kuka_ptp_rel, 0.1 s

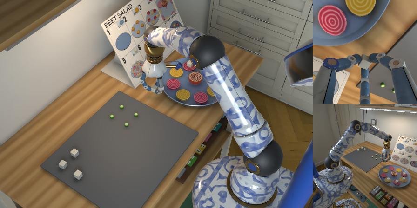R joints 9 40 -15 84 12 58 -121, 558 -175 61, -1 1 -100, -7 100 1, 21, tips 0 -17 145, 16 9 146, -17 10 146. Torso joints 519. Base. Camera -30 672 1127, 38 -55 -75, -82 -57 0

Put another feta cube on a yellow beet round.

PTP_REL {A1 2.42, A2 1.79, A3 -0.28, A4 -3.09, A5 0.51, A6 1.34, A7 -1.55}
GRIP(6.0)
